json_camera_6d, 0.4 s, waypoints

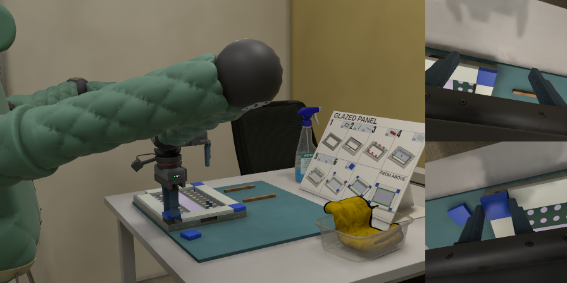R -112 185 1304, 3 98 18, -44 -15 88, 39. L -73 83 1692, 3 98 18, 90 -11 43, 110. Camera 476, -3 -98 -18
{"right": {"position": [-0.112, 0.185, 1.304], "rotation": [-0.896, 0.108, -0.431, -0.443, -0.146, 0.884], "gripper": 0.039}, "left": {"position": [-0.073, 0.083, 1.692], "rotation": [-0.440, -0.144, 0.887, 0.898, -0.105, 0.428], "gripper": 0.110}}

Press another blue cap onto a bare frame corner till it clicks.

{"right": {"position": [-0.110, 0.194, 1.309], "rotation": [-0.898, 0.107, -0.426, -0.438, -0.146, 0.887], "gripper": 0.029}, "left": {"position": [-0.073, 0.083, 1.692], "rotation": [-0.439, -0.145, 0.887, 0.898, -0.105, 0.427], "gripper": 0.110}}
